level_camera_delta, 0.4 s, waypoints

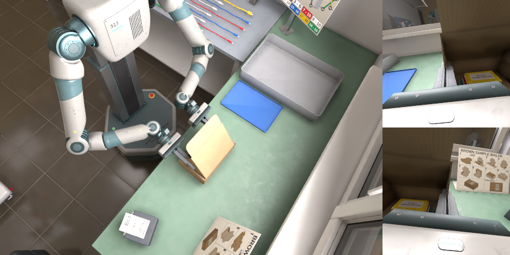R 55 1196 338, 74 16 -65, -66 3 -75, 2. L 195 1197 508, 78 16 -61, -61 -3 -79, 2. Base. Camera 2123, 3 91 41, 100 -4 0

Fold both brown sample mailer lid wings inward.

R498504502496500497498 L499504502498500496498 B500500500
